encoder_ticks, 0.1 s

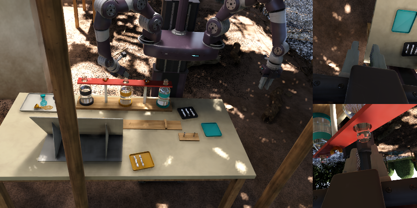R joints 56 42 39 104 -17 40 2, 98 -319 245, -54 46 -71, -65 -76 0, 24. L joints 43 24 23 106 1 27 -45, 323 432 351, 0 0 -100, -2 -100 0, 24. Torso joints 886. Base. Camera 1399 -313 1071, -77 12 -62, 8 99 10
2687,2529,2493,3226,1854,2506,2071,24,2537,2317,2307,3257,2054,2358,1540,24,886,0,0,2048

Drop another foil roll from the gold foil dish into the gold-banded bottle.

2684,2521,2491,3232,1856,2507,2069,24,2537,2317,2307,3257,2054,2358,1540,24,886,0,0,2048
